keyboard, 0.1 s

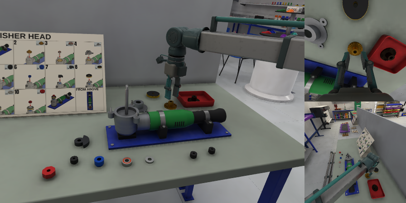R 104 345 790, 0 100 0, 76 0 65, 32. Base. Camera 403, 3 44 90, 100 -7 0

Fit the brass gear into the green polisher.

> f5
